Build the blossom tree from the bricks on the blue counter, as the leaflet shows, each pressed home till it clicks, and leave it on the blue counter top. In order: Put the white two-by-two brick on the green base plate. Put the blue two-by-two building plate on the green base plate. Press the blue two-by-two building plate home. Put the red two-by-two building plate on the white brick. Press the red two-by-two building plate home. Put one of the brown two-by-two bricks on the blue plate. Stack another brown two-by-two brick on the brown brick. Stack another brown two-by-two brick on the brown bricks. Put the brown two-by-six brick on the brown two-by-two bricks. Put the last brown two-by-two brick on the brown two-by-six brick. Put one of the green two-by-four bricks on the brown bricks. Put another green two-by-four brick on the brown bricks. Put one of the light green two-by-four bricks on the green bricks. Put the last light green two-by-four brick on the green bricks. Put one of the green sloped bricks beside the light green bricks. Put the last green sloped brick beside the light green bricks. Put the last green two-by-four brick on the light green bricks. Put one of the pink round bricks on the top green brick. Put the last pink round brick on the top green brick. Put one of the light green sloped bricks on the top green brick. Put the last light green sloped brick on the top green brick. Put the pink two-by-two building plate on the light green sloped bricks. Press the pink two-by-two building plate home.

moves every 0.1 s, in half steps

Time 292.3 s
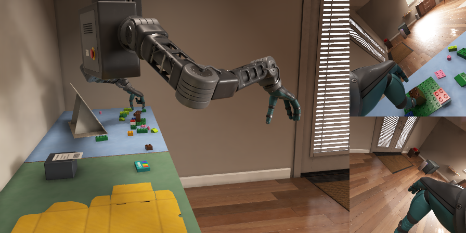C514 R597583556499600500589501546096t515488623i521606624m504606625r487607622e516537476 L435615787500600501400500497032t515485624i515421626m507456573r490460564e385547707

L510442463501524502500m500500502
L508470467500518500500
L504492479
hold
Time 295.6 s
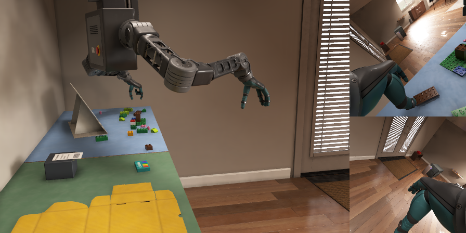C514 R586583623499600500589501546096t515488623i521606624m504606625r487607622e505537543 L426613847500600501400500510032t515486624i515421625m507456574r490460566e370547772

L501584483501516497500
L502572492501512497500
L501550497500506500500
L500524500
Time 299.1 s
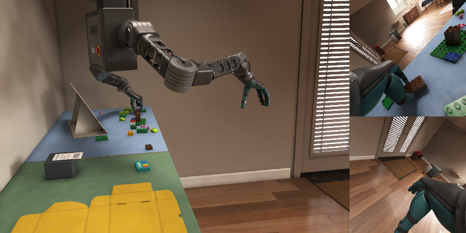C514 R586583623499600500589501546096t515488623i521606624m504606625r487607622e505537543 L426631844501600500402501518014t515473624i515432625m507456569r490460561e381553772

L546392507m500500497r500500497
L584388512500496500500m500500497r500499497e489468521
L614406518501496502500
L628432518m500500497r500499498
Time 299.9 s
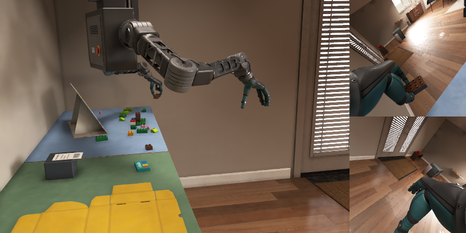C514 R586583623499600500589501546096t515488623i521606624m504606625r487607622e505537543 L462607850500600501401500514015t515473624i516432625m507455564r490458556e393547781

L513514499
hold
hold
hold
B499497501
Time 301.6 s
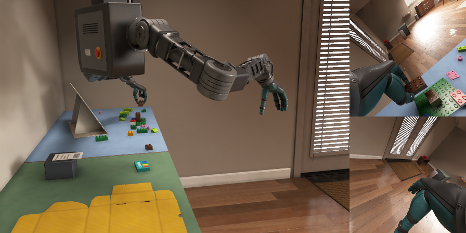C514 R599583594499600500579501561096t515488623i521606624m504606625r487607622e534537501 L438609795500600501400500496015t515473624i516432625m507455564r490458556e382548715

B486474514
B492485508
hold
hold
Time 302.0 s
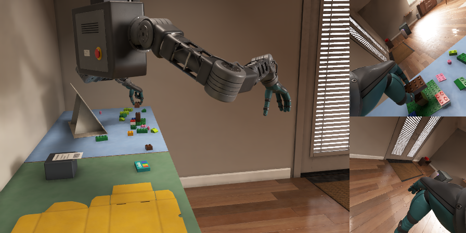C514 R601583590499600500577501563096t515488623i521606624m504606625r487607622e538537495 L434609787500600501400500493015t515473624i516432625m507455564r490458556e380548705

hold
L500500500498500501500
hold
hold
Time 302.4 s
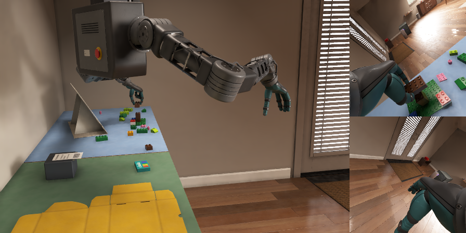C514 R600583591499600500577501563096t515488623i521606624m504606625r487607622e538537496 L434609787500600500400500493015t515473624i516432625m507455564r490458556e381548706

hold
L497518499499500498500
L495532499500500496500
L495530496
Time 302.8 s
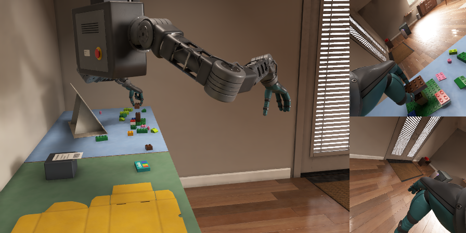C514 R600583591499600500577501563096t515488623i521606624m504606625r487607622e538537496 L434612787501600500400501493015t515473624i516432625m507455564r490458556e382549706

hold
hold
hold
L500500500
hold
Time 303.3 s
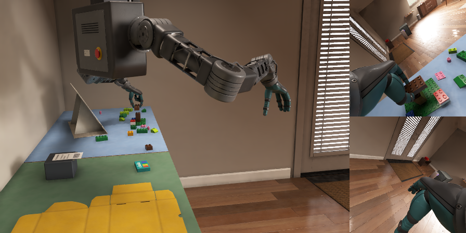C514 R600583590499600500577501563096t515488623i521606624m504606625r487607622e538537496 L433614787502600500400502493015t515473624i516432625m507455564r490458556e382549705

hold
hold
hold
L501500502
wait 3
L499506503499498498500
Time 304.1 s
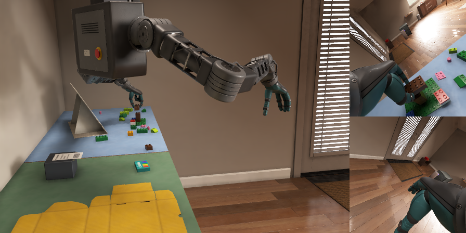C514 R600583590499600500577501563096t515488623i521606624m504606625r487607622e538537496 L433614787502600500400502493015t515473624i516432625m507455564r490458556e382549706

L499514503
L501524502
L500526500
L503522501
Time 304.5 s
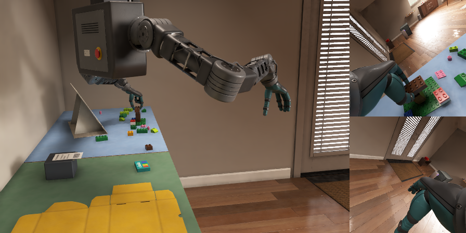C514 R600583590499600500577501563096t515488623i521606624m504606625r487607622e538537496 L433618787503600499400502492015t515473624i516432625m507455564r490458556e385550706

L502512503
L502510503
L503508501
L502506499
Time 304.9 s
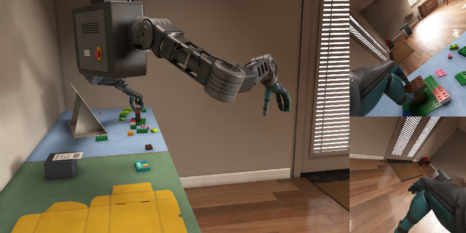C514 R600583591499600500577501563096t515488623i521606624m504606625r487607622e538537496 L434620788502600500400502492015t515473624i516432625m507455564r490458556e387550706

hold
L500502500
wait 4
Lt502477493i503523493r500500501
L501504497t504465485i505534485
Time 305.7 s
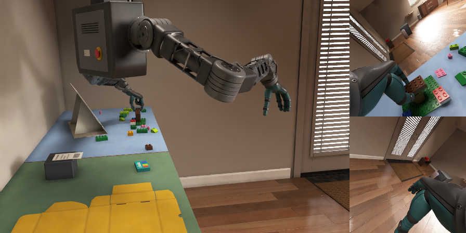C514 R600583591499600500577501563096t515488623i521606624m504606625r487607622e538537496 L434620788502600500400502492014t515473624i516432625m507455564r490458556e387550706

Lt505464484i506535484
Lt505462483i506536483r500499499
L501506497t504463484m500500499
L501510497
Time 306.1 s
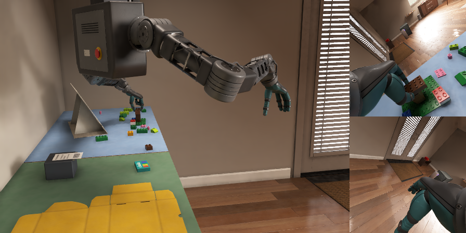C514 R600583591499600500577501563096t515488623i521606624m504606625r487607622e538537496 L434620788502600500400502492013t515472624i515432625m507455563r490457556e387550706

L500516496498500501500
L498520492
L497526488
L497528488
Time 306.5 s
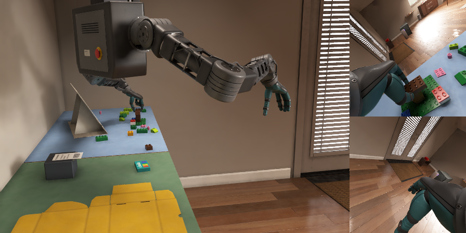C514 R600583591499600500577501563096t515488623i521606624m504606625r487607622e538537496 L434621788502600500400502492013t515472624i515432625m507455563r490457556e387551706

L497528488
hold
hold
L497518490t502480494i503520494
L499510494t500501500i500501500
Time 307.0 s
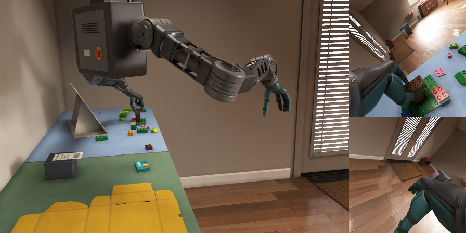C514 R600583591499600500577501563096t515488623i521606624m504606625r487607622e538537496 L434621788503600500400503492013t515472624i515432625m507455563r490457556e387551706

L498504497t500502500i500498500
L500500500t500504500i500497500
L501496502t500510500i500492500m500501503r500501502
L502488503t501505500i501497500m500501505r500502504
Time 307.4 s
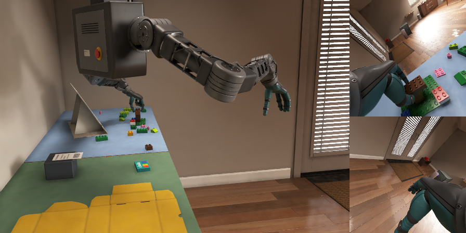C514 R600583590499600500577501563096t515488623i521606624m504606625r487607622e538537496 L434621787502600499400502492021t514477624i514427625m507456563r490457556e388551707

L500468500t501509500i501493500m500501507r500503506
L499448491500504500500t500505500i500497500m500500506r500502506
L509448453500512500500t500504500m500500505r500501505
L520462406500522500500m500500504r500500504
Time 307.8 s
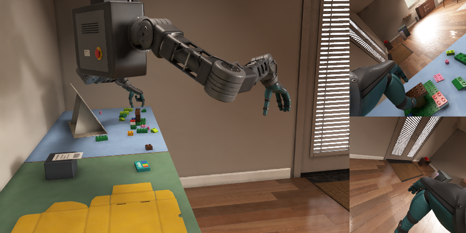C514 R600583591499600500577501563096t515488623i521606624m504606625r487607622e538537496 L435612782502600499400502497031t515485624i515422625m507457572r490460564e381550705

L528482368500530500500
L529490359500534500500
L529496359500536500500e439504450
L529500359499538498500e451502457
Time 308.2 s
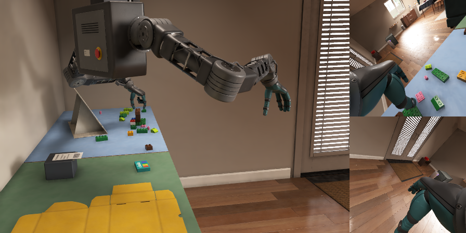C514 R600583590499600500577501563096t515488623i521606624m504606625r487607622e538537496 L441610754501600500402501521031t515485624i515422625m507457574r490460566e366552693

L529504359497540499500
L531504359497542499500
L531506359498542501500
L530508357500542500500
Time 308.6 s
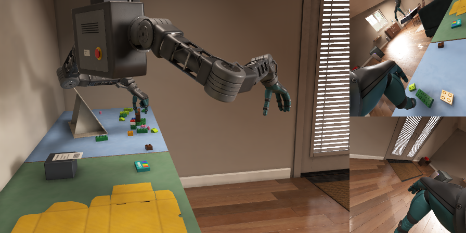C514 R600583590499600500577501563096t515488623i521606624m504606625r487607622e538537496 L447611726500600500412501547031t515485624i515422625m507457574r490460566e359552686

L529508359499542498500
L530508360499544498500
L530510360498544501500
L530512360498542501500
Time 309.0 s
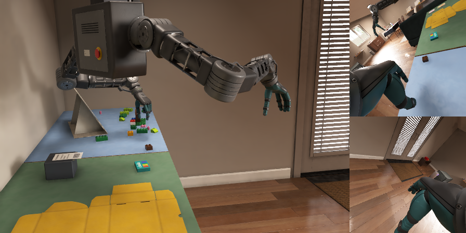C514 R600583590499600500577501563096t515488623i521606624m504606625r487607622e538537496 L454613698500600500430500571031t515485624i515422625m507457574r490460566e358553683

L530514360500540500500
L530516360499538498500
L531520362499536498500
L528526366497534499500e540546478
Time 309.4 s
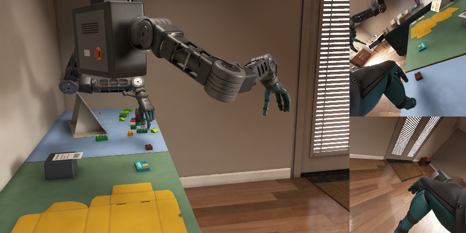C514 R600583591499600500577501563096t515488623i521606624m504606625r487607622e538537496 L460616670500600500451501587031t515485624i515422625m507457574r490460566e362558682

L526536377500530500500e542550470
L523546395500526500500e541546468
L514548435500518500500e529530475
L507544473
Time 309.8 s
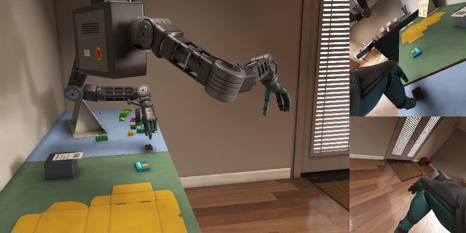C514 R601583590499600500577501563096t515488623i521606624m504606625r487607622e538537496 L464625652500600500465500594031t515485624i515422625m507457574r490460566e370567676

L500528496
hold
L500502500
hold
hold
